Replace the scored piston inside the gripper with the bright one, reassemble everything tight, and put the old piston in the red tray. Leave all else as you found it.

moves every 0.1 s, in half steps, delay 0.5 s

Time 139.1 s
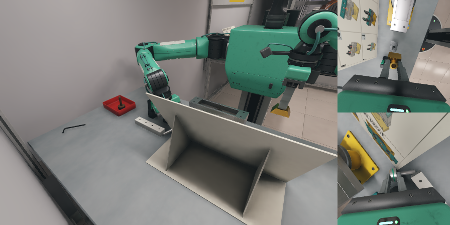C534 R506614392532594487411525463019e469558489 L590572360500600501562500579021e670534316

R473472509500526500500
R457476513500534500500
R447480513500536500500
R440484510500536500500
R437492500499536502500
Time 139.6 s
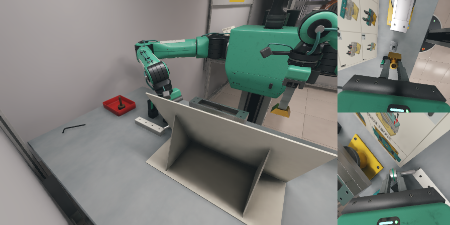C534 R507606393531594486409525466019e468556490 L590572360500600501562500579021e670534316

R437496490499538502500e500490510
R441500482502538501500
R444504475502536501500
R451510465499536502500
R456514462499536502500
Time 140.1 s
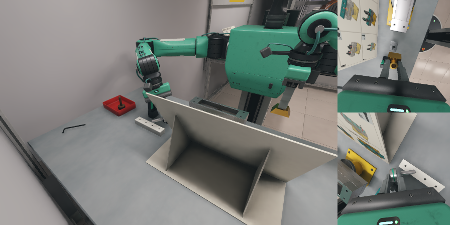C534 R494601395526594477403526495019e469554499 L590572360500600500562500579021e670534316

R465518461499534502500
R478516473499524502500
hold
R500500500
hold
